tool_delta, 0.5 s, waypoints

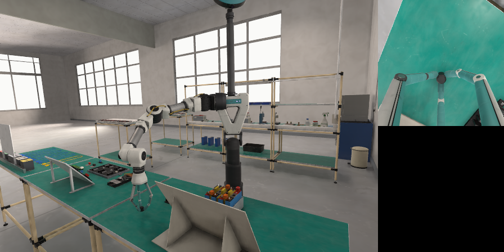R -279 579 1031, -1 100 0, 59 1 81, 18, tips 0 -14 199, 13 8 199, -14 8 199. Base. Camera 622, -1 14 99, 100 4 0

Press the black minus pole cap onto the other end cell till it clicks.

R379650426499500503485t500505498i493496498m508495497 B500500500
